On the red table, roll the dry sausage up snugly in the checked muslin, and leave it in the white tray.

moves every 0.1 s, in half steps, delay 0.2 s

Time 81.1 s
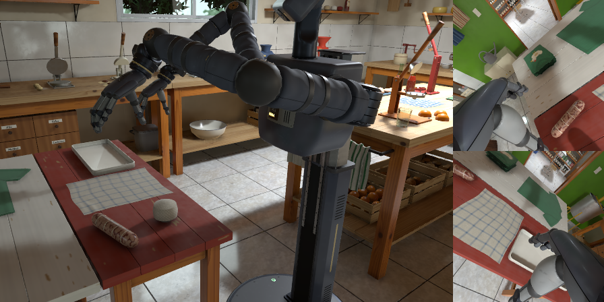C520 R430593597500600500416500447096t515488623i521606624m504606625r487607622l472604602e510498633 L434566471500600500585500553096t515512623i521394624m504394625r487393622l472396602e517532433

hold
B500500502
B500500508
B500500516
B500500525
R500500496 L502500496 B500500533
B500500540
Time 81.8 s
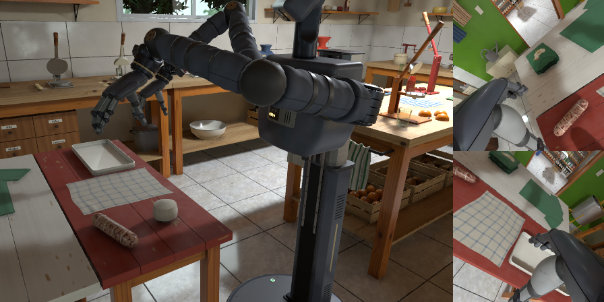C520 R429593593500600500417500444096t515488623i521606624m504606625r487607622l472604602e508498632 L436566467500600500583500556096t515512623i521394624m504394625r487393622l472396602e519532432

B501500547
R501498498 L501500498 B501500553
B500500560
L502500496 B500500565
B500500570
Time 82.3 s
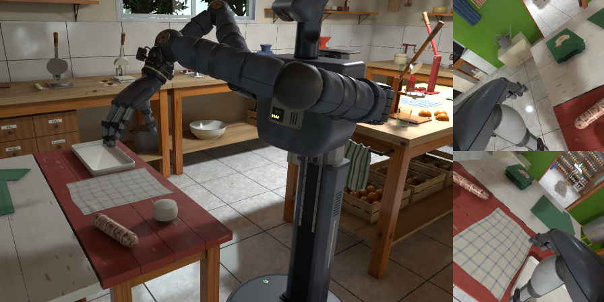C520 R420593568500600500428500431096t515488623i521606624m504606625r487607622l472604602e493498621 L449566445500600500572500569096t515512623i521394624m504394625r487393622l472396602e535532425

B501500574
R501500498 B501500578
B501500581
B500500583
B500500584
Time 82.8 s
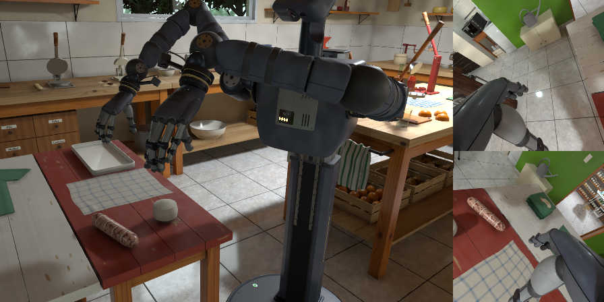C520 R416593526500600500449500414096t515488623i521606624m504606625r487607622l472604602e472498598 L477566416500600500551500586096t515512623i521394624m504394625r487393622l472396602e565532420

R502498501 L504498502 B500500585
B501500585
B501500583
B501500581
B500500579
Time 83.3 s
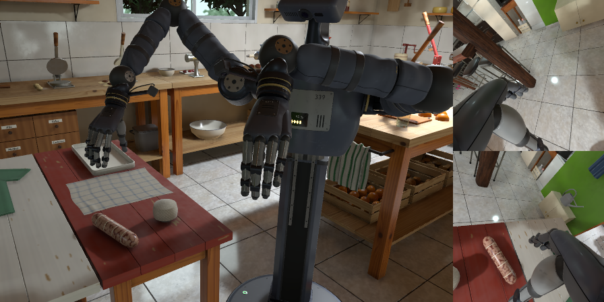C520 R428593474500600500481500402096t515488623i521606624m504606625r487607622l472604602e455498557 L523566391500600500519500598096t515512623i521394624m504394625r487393622l472396602e607532426

B500500576
B500500571
B501500566
B501500561
L498500499 B501500555
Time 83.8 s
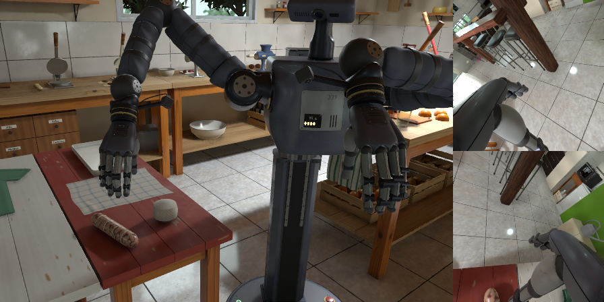C520 R447593441500600500507500400096t515488623i521606624m504606625r487607622l472604602e453498531 L560566384500600500494500600096t515512623i521394624m504394625r487393622l472396602e630532437

R499500502 B500500548
B500500541
L497500503 B500500533
R497500501 B500500526
R497500501 B500500518
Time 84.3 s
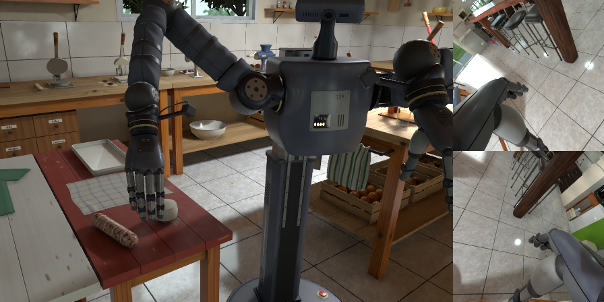C520 R466593420500600500525500403096t515488623i521606624m504606625r487607622l472604602e455498508 L587566385500600500475500597096t515512623i521394624m504394625r487393622l472396602e648532451

L498500499 B500500510
R499500502 B498500503
B492500501
B481500503
B470500505
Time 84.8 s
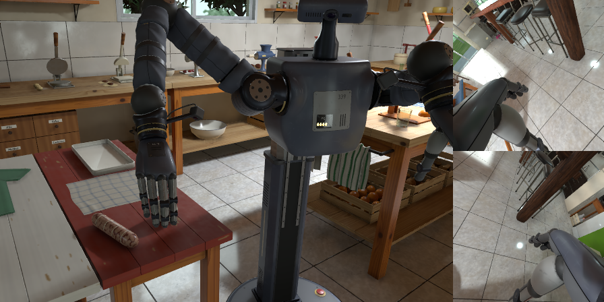C520 R471593415500600500529500404096t515488623i521606624m504606625r487607622l472604602e457498502 L593566386500600500471500596096t515512623i521394624m504394625r487393622l472396602e652532456

L498494510 B460500506
B452500507
B444500509
B439499511
B435499512
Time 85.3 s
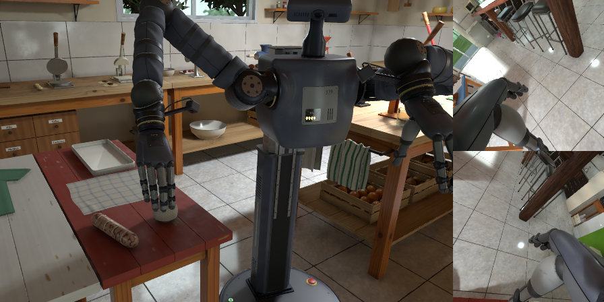C520 R467593432500600500531500405096t515488623i521606624m504606625r487607622l472604602e452498516 L590566405500600500469500595096t515512623i521394624m504394625r487393622l472396602e648532473

B432499511
B431499509
B432499510
B436499509
B440500509
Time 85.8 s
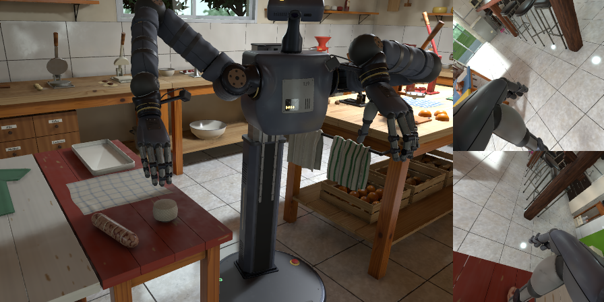C520 R461593462500600500535500406096t515488623i521606624m504606625r487607622l472604602e442498545 L584566441500600500465500594096t515512623i521394624m504394625r487393622l472396602e640532510

B447500508
R501500498 B454500508
B463500507
B473500505
B483500503
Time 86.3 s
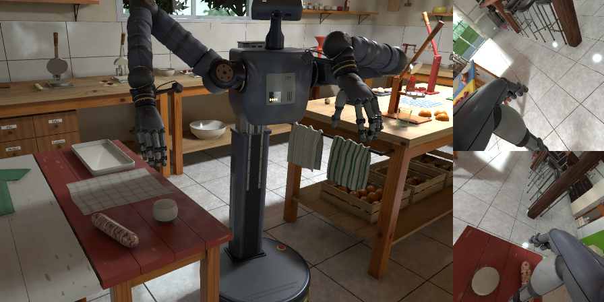C520 R453593487500600500538500408096t515488623i521606624m504606625r487607622l472604602e432498570 L578566469500600500462500592096t515512623i521394624m504394625r487393622l472396602e631532541

hold
B500500495
B502500486
B502500475
R497500503 L497498503 B503500466
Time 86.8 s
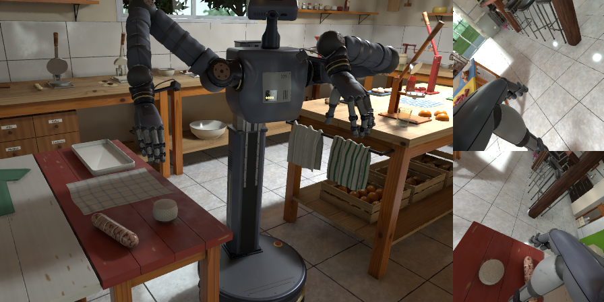C520 R451593492500600500538500408096t515488623i521606624m504606625r487607622l472604602e429498577 L576566474500600500462500593096t515512623i521394624m504394625r487393622l472396602e628532549

B504500458
R497500501 L496500500 B505500451
B505500444
R500500500 B506500437
B506499431
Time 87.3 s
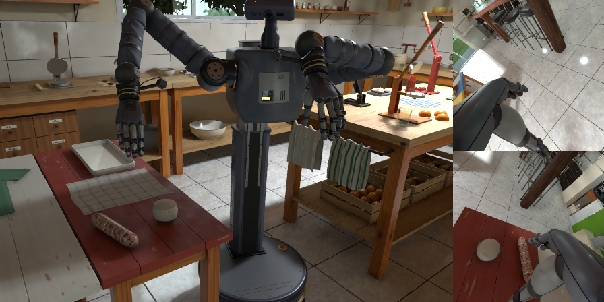C520 R434593504500600500524500403096t515488623i521606624m504606625r487607622l472604602e425498590 L555566468500600500476500597096t515512623i521394624m504394625r487393622l472396602e619532536

R498500504 B506499426
L497498501 B507499423
R499500502 B507499420
B508499418
B508499417
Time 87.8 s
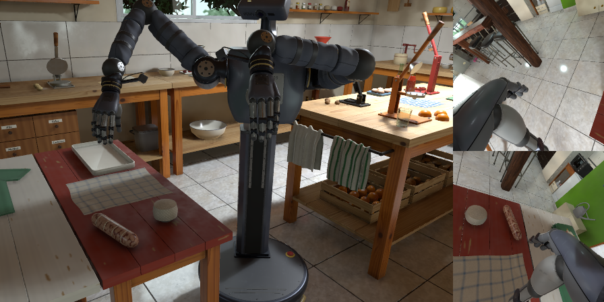C520 R409593533500600500497500400096t515488623i521606624m504606625r487607622l472604602e423499617 L515566466500600500503500600096t515512623i521394624m504394625r487393622l472396602e596532515

B507499418
B507499419
B507499421
B507499425
B506499430
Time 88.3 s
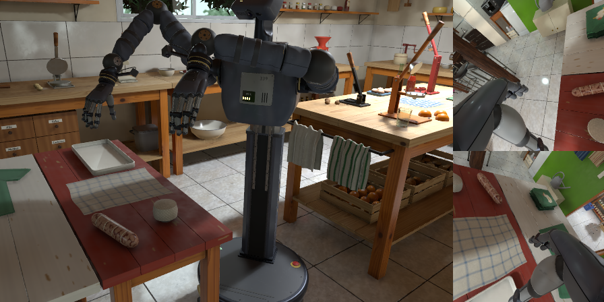C520 R390593573500600500467500406096t515488623i521606624m504606625r487607622l472604602e429499648 L471566476500600500533500594096t515512623i521394624m504394625r487393622l472396602e563532499

B506499435
B505499441
B504499448
R501498498 L503500499 B504499456
B503499464
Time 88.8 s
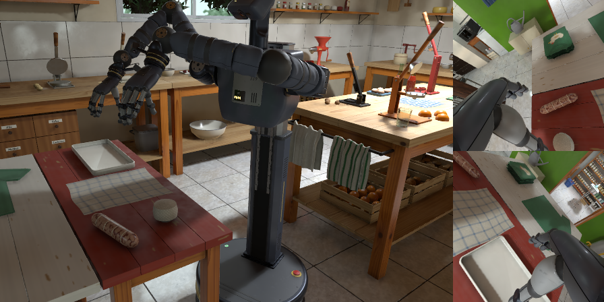C520 R384593607500600500445500417096t515488623i521606624m504606625r487607622l472604602e441499672 L439566494500600500555500583096t515512623i521394624m504394625r487393622l472396602e532532493

B502499473
R502500496 L503500497 B501499482
B501500491
L503500497
hold
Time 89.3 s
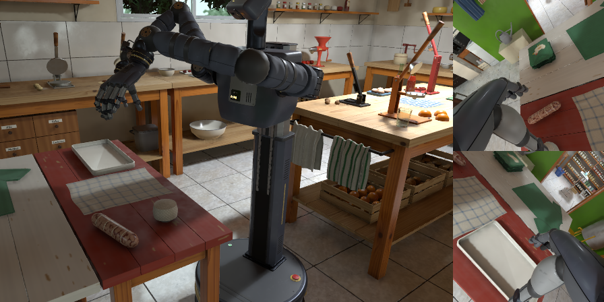C520 R384593622500600500436500423096t515488623i521606624m504606625r487607622l472604602e449499681 L427566504500600500564500577096t515512623i521394624m504394625r487393622l472396602e518532493

L501500498
hold
hold
R502506494t500501500i500499500r500497500l500498501 L499516491t500499500i500501500r500503500l500502501
R505514489500502500500t500508502i500496501m500498500r500495500l500496502 L500534480t500492502i500504501m500502500r500505500l500504502
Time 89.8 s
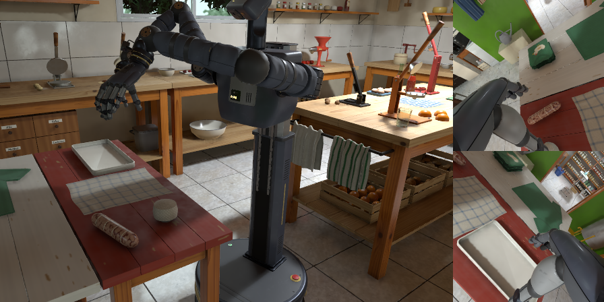C520 R384593622500600500436500423096t515488623i521606624m504606625r487607622l472604602e449498681 L427566503500600500564500577096t515512623i521394624m504394625r487393622l472396602e517532493

R507520483500504500500t500503501i500498501m500497500r500497500l500498501 L498554469t500497501i500502501m500503500r500503500l500502501
R507524479500504500500t500505501i500494501m500495500r500495500l500499501 L498566460500502500500t500495501i500506501m500505500r500505500l500501501
R510530476500506500500m500495500 L498578454m500505500
R511536474500506500500t500505500i500494500m500495500r500495500l500496502 L499584452500502500500t500495500i500506500m500505500r500505500l500504502
R511538470500506500500t500504500i500497500m500495500r500496500l500498501 L497588451t500496500i500503500m500505500r500504500l500502501
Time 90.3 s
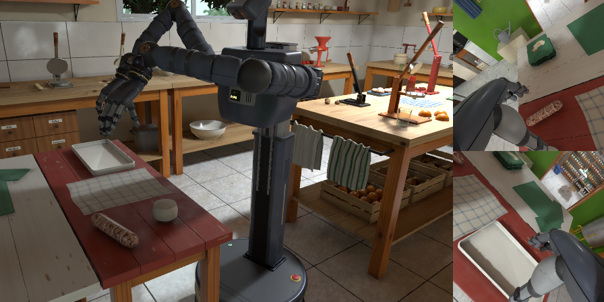C520 R386599618500600500434500425091t515494625i521599626m504602625r488600622l472602604e444496675 L427580495500600500565500576091t515506625i521401626m504399625r488400622l472398604e520540489

R512542466500506500500t500504500i500496500m500495500r500495500l500495502 L497588451500502500500t500496500i500504500m500505500r500505500l500505502
R512544468500508500500t500504500i500497500m500495500r500496500l500499500e452500445 L497586451t500496500i500503500m500505500r500504500l500501500
R513544469500508500500t500504500i500498500m500499500r500495500l500497502e454510456 L497586451499502502500t500494500m500502500r500505500l500504502
R513540471499508502500t500518501i500491501m500495500r500496500l500496502e457516464 L497586451t500481501i500509501m500505500r500504500l501504502
R514538473499506502500t500504500i500496500m500495500r500495500l501493503e461518468 L499586452500502500500t500496500i500504500m500505500r500505500l501507503
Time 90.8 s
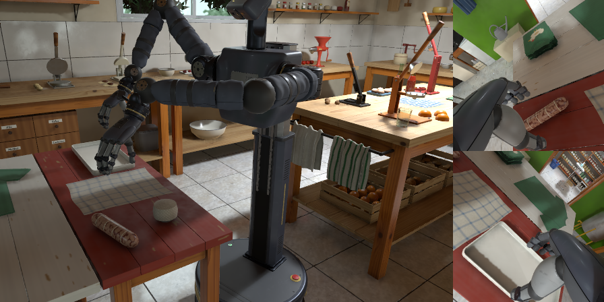C520 R389609610501600500429501429079t515500625i521593626m504595625r488594622l472597606e434494663 L426602483501600500566500575079t515500625i521407626m504405625r488406622l472403606e522550486

R510532476500506500500t500502499r500496500e466518472 L498580454t500499499m500505500r500504500l500502501
R509526480500504500500t500498499i500499499m500495500r500495500l501494502e471518481 L498572460t500505499i500497499m500501500l500503501
R507520483500504500500t500501499i500497499m500495500l500496501e478516486 L498556469499502502500t500494500i500502500m500502500
R505516489t500502500i500496500m500495500e483514488 L499540478t500501500i500502500m500502500
R503508493t500509500i500496500m500498500e492508492 L501520487t500496500
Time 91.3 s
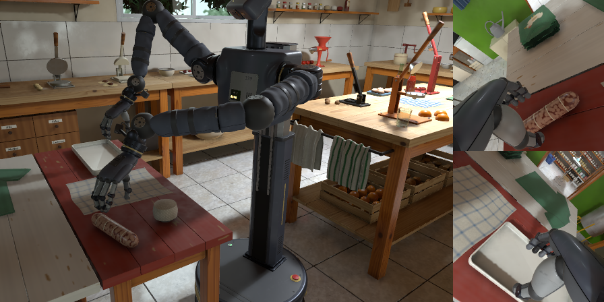C520 R392618604500600500426500433066t515507624i521588625m504589625r488587622l473589609e424498654 L425623471501600500567499574068t515493624i521410625m504410625r488412622l472409608e522561487

Rt500501500i500499500m500499500e496502498 Lt500504500
R502500501t500499500 L500500500
hold
L500504500t500499500i500502500m500503500r500503500l500503500
L500514500t500496500i500501500m500501500
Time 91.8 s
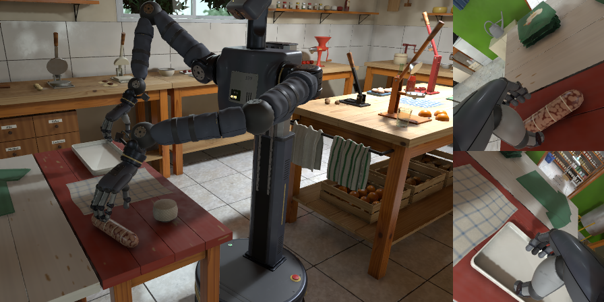C520 R392619603500600500425500434060t515510624i521585625m504585625r488586622l473587609e422500653 L425627469500600500567500574065t515493625i521413626m504412625r488412622l472410609e522564488

L500528500t500499500i500502500m500503500r500503500l500503500
L500540500t500499500m500501500r500502500
L499546497t500493500i500505500m500503500
L499544497t500499500i500501500m500501500
L498534499t500492500i500504500m500503500
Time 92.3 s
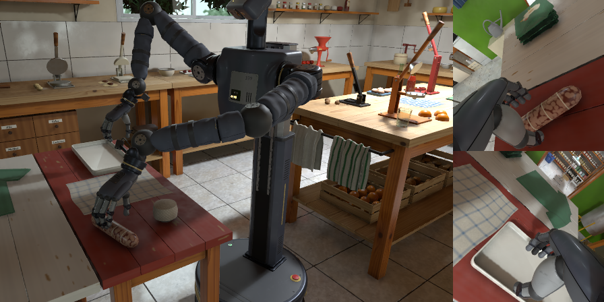C520 R392619603500600500425500434061t515509624i521585625m504585625r488586622l473587609e422500653 L425634469500600500567500574061t515491625i521415626m504415625r488415622l473414609e521567489

L499530502t500502500i500499500m500501500
L502524501
L502516501i500499500
hold
hold
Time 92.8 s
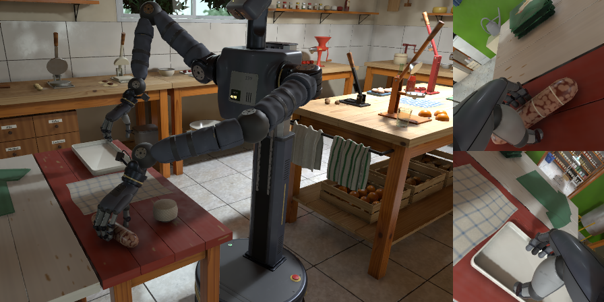C520 R392619603500600500425500434061t515509624i521585625m504585625r488586622l473587609e422500653 L425642469500600500567500574056t515488625i521417626m504417625r488416622l473414609e520572491

Lt500497500i500504500m500504500r500504500l500505500
Lt500489500i500512500m500512500r500512500l500513500
Lm500512500r500512500
Lt500489500i500511500m500510500r500511500l500506500
Lt500500499i500501499m500499499r500505500l500504500
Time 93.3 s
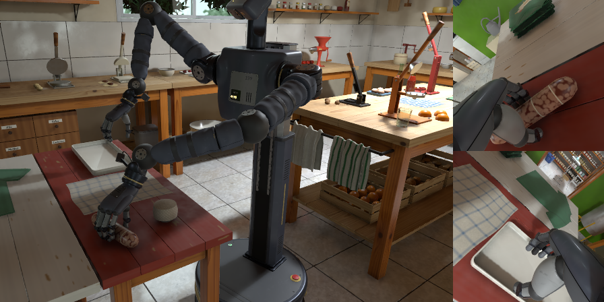C520 R392619603500600500425500434061t515509624i521585625m504585625r488586622l473587609e422500653 L425643469500600500567500574045t515483625i521423626m504424626r488423622l472422609e520572491

Lt500494498i500502499m500499499r500501500
Lt501487497i500504499m500500499r500502500
Lt501484496i500507498m500503499
Lt501484496i500510498m500505499r500503499l500501500
Lt500485497m500506499r500504499l500503500
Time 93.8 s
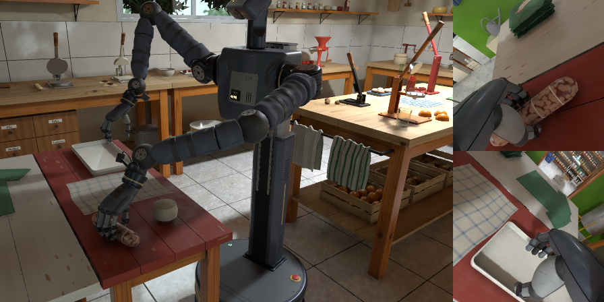C520 R392619603500600500425500434061t515509624i521585625m504585625r488586622l473587609e422500653 L425643469500600500567500574037t516479624i521427625m504427625r488428622l472428609e520572491

hold
Lr500503499
Lt500484497
hold
hold
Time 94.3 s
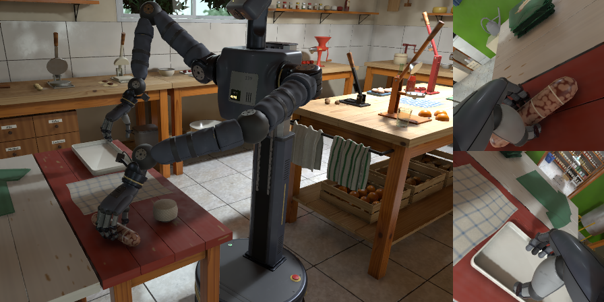C520 R392619603500600500425500434061t515509624i521585625m504585625r488586622l473587609e422500653 L425643468500600500567500574035t516479624i521428625m504429625r487429621l472431609e520572491

L500496500
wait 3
Rt500503500i500498500m500499500r500497500l500498500 L500476500
Rt500511500i500494500m500497500r500494500l500495500 L500452500
Rt500505500i500495500m500495500r500495500l500496500 L500426504
Rt500504500i500495500m500495500r500495500l500497500 L499412513
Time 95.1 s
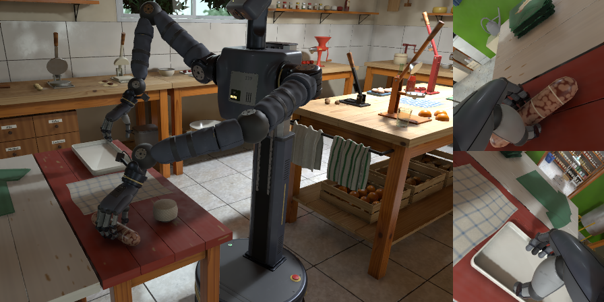C520 R392619603500600500425500434060t515509624i521585625m504585625r488585622l473586610e422500653 L425641468500600500567500574035t516479624i521428625m504429625r487429621l472431609e520571491

Rt500501500i500496500m500495500r500496500l500497500 L490420544500504500500t499483496m500503499
Rt500504500i500498500m500499500r500495500l500495500 L485442576500510500500
Rt501517497i500492499m500496499r500496500l500495500 L480472598501512498500e484496513
Rt500504500i500495500m500495500r500496500 L477490603501512498500e476504520
Rl500497500 L477502610500512500500
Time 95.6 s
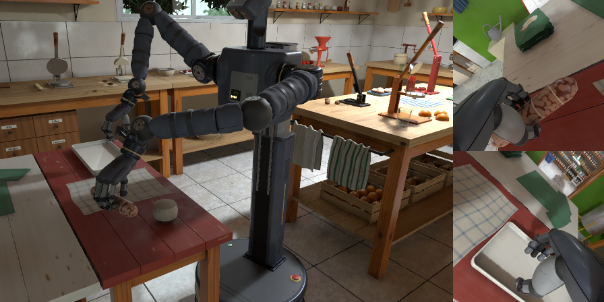C520 R392619602500600500425500434046t515517624i521577625m504579625r488577622l473580610e422500653 L423623477499600500570501572035t516479624i521428625m504429625r487429621l472431609e521562488

Rt499496501i500501500m500499500 L478500608500512500500
Rt500504500i500498500 L478502608500512500500
Rt500499500i500500501m500498500 L478504608500512500500e464518539
L478504608500512500500e463532545
Ri500501500 L478502608502512501500
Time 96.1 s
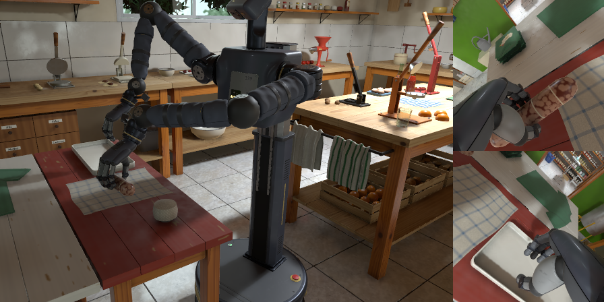C520 R392619603500600500425500434036t515523624i521573625m504575625r488573622l472575610e422500653 L416622506500600500577500564035t516479624i521428625m504429625r487429621l472431609e512562495

L478502608502512501500
L479508604500512500500
L483528586500510500500
L487548562500506500500
L494556530
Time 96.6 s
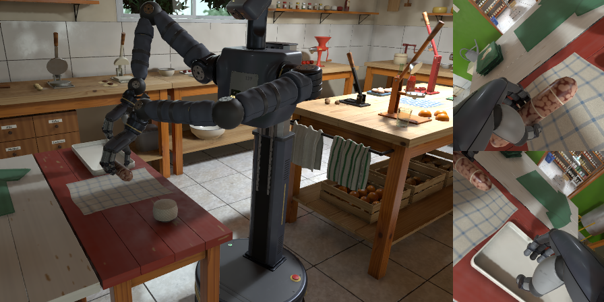C520 R392619603500600500425500434036t515521624i521573625m504572625r488573622l472575610e422500653 L409624537500600500584500554035t516479624i521428625m504429625r487429621l472431609e500568511

L499550508500502500500t498484496m500504499r501502500l500501500e501540518
L500528500
L502508501
hold
hold
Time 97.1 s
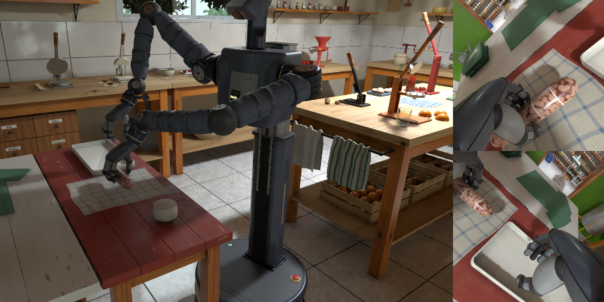C520 R392619602500600500425500434036t515521624i521573625m504572625r488573622l472575610e422500653 L408636543500600500586500552035t515479624i521429625m504429625r488429622l472431609e499575516

L500510500
L499524497
L498528499500502500500
L498526499t500488497i500506499m500503499
L498516499t500496500i500502500m500501500r500501500l500501500
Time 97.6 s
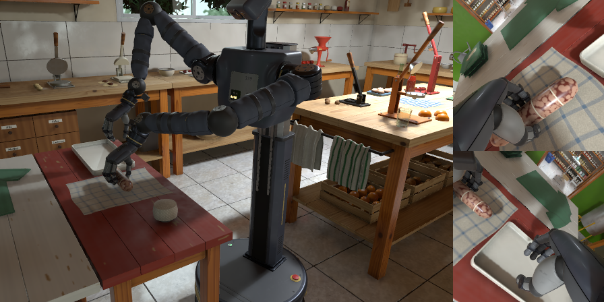C520 R392619603500600500425500434036t515521624i521573625m504572625r488573622l472575610e422500653 L408639542500600500586500552035t515479624i521429625m504429625r488429622l472431609e499577517

Lt500501500i500499500m500499500r500499500l500499500
Lt500502500i500498500m500498500r500497500l500497500
Lt500502500i500496500m500496500r500496500l500496500
Lt500504500i500496500m500495500r500495500l500495500
Lt500506500i500494500m500494500r500493500l500488500
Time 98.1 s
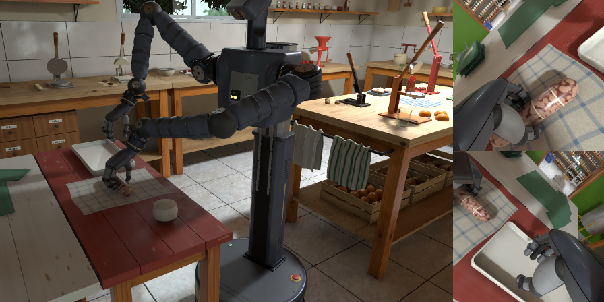C520 R392619603500600500425500434036t515521624i521573625m504572625r488573622l472575610e422500653 L407642542500600500586500551039t515481624i521427625m504427625r488428622l472430609e499578518

Lt500504500i500495500l500490500
Li500497500m500497500
hold
hold
hold
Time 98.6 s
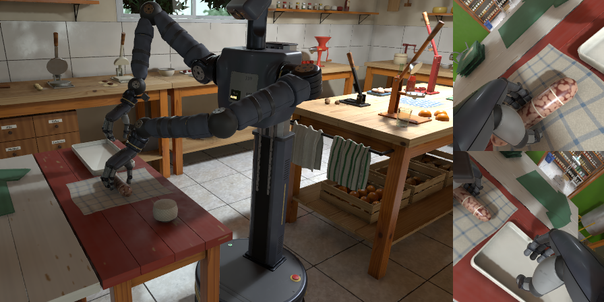C520 R392619603500600500425500434036t515521624i521573625m504572625r488573622l472575610e422500653 L407642542500600500586500551051t515487624i521420625m504421625r488420622l472418609e499578518

hold
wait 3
R509504489 L500482500
R522510475500498500500 L503462499
R535518463500494500500e477512468 L508444497500502500500
R542522453499494502500e470522468 L521440496500504500500t500497500i500503500m500503500r500503500l500503500
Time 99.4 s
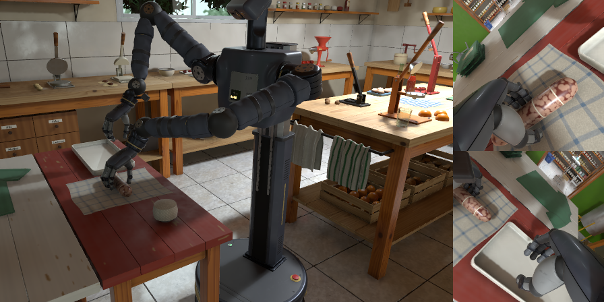C520 R393620602500600500425500434036t515521624i521573625m504572625r488573622l472575610e422500652 L407641542500600500586500551052t515487624i521420625m504420625r488419622l472417609e499577517

R550526443499494502500e465530461 L550460495500510500500t500493499m500501500
R557528439497492501500e461538453 L581488489500514500500t500496500m500502500
R558530436497492501500e458548460 L598506485500516500500t500497500r500503500l500503500e570522423
R557530438500492500500e460554457 L600510486499518502500t500492499i500504500m500503500r500505500l500505500e574526429
R552530446500492500500e465550450 L594512490500518500500t500497500i500505500m500504500e570518439
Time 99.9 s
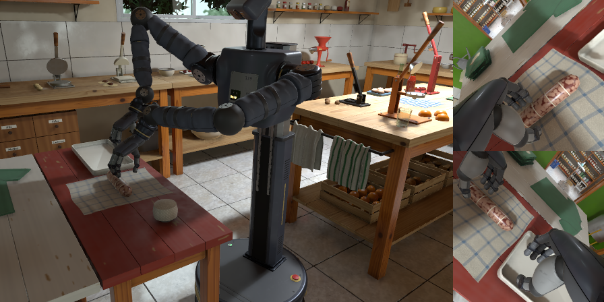C520 R405626589499600500429499429036t515521624i521573625m504572625r488573622l472575610e414507641 L417630541500600499589501545045t515482624i521423625m504422625r488422622l472420609e505572505

R541532455497492501500e470556459 L584516492500516500500m500504500
R528540471e470566483 L561530494500512500500t500499500i500501500m500500501
R513546486 L537542496t501490498i500504499m500501500
R502544494 L515548500501502498500t500498500i500501500
R500538500 L504544500t500494499i500505499m500503499
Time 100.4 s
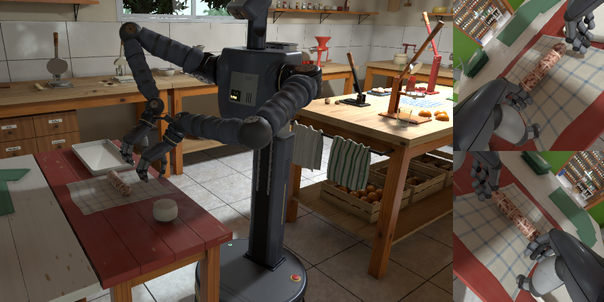C520 R417635576498600499434498425036t515521624i521573625m504572625r488573622l472575610e404522630 L440634538498600499595503532037t515478624i521427625m504426625r488427622l472425609e523577491

R500528500 L500532500t499507501i500498500m500502500
R502520501 L500520500i500498501
R500514500 L500514500t500506501i500497501
R500512500 L500512500
R499514502 L500514500
